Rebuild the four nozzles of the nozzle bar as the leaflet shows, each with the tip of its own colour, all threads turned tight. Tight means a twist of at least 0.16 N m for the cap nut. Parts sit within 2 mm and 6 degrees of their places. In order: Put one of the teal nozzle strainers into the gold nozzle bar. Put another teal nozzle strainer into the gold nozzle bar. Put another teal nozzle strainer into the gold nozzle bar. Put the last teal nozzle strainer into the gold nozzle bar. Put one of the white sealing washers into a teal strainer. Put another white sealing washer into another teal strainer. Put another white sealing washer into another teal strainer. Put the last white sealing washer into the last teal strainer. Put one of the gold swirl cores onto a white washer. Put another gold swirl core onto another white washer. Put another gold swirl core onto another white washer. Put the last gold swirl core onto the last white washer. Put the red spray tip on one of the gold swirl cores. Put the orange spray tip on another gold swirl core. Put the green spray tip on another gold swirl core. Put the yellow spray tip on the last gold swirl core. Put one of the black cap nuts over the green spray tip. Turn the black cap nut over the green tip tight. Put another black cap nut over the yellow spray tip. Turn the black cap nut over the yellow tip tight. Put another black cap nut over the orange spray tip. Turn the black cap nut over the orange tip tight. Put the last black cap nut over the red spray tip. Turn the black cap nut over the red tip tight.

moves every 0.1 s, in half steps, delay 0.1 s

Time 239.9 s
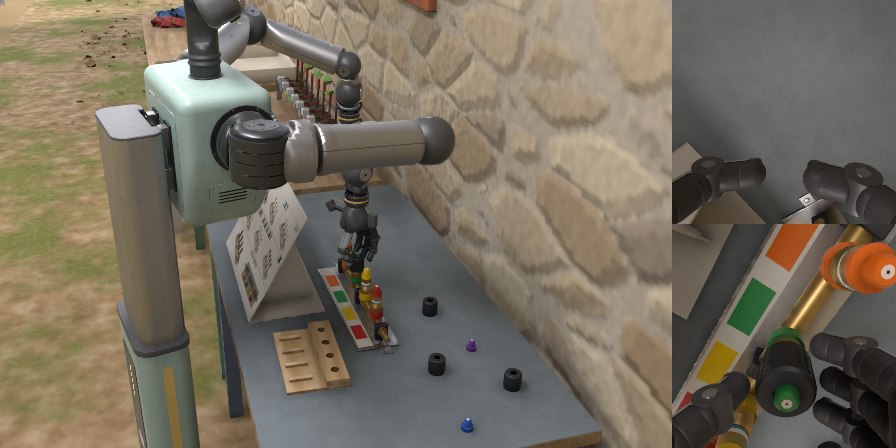C527 R512725643500600500561500579044t500469645i523526646m500531646r477526646e545627584 L508705733500600499591500460020t500520629i523398629m500482630r477398629e440601735

hold
hold
R500500496500474500500
R500500496500444500500e500486502
R499498496500420500500
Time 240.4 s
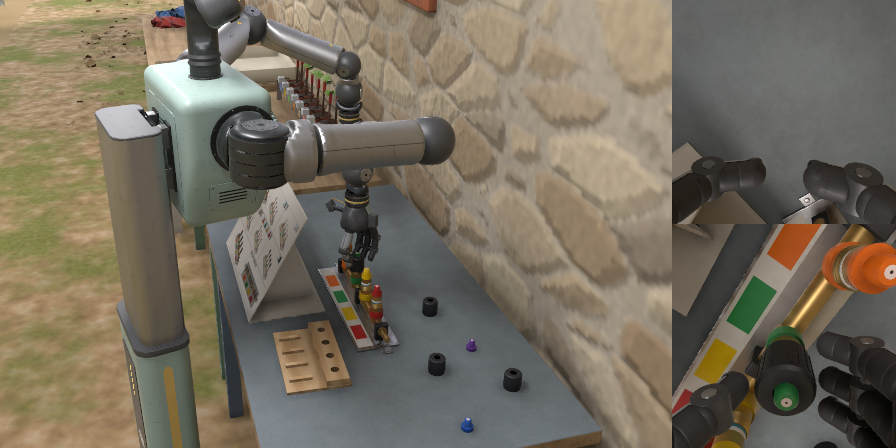C527 R512725643500600500555500584043t500469645i523529647m500529646r477528647e545627584 L508705733500600499591500460020t500520629i523398629m500482630r477398629e440601735

R498498498500404500500e499472510
R500498498500396502500
R500498498500392502500
R500496498500394502500e492470513
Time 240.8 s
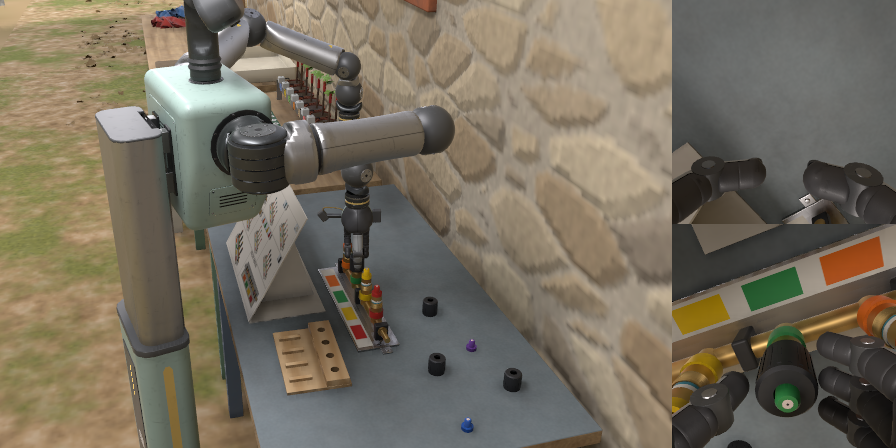C527 R512726643500600500489500599043t500469645i523529647m500529646r477529647e544621586 L508706733500600499591500460020t500520629i523398629m500482630r477398629e440603735

R500500496500394500500
R500500498500394500500
R498500498498394502500e490474515
R500496500500394502500
